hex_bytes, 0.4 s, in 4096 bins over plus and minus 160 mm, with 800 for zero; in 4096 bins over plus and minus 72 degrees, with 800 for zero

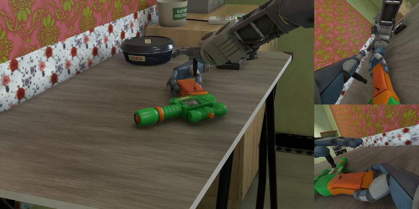R 71 424 1355, 8 45 -89, -100 0 -9, 43, tips 13 11 104, 20 67 105, 5 67 105, -9 37 46. L 91 374 1301, -20 91 37, 43 42 -80, 25, tips 50 -85 63, 22 -118 84, 3 -128 87, -15 -116 87. Camera 446, -1 33 95, 100 2 0

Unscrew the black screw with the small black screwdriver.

8018018018008008007167F272581A8028668037FD8758118008008007FF801800800800800B107E57F57FB7FE7F37F57FE7F17F07FB7C07C6
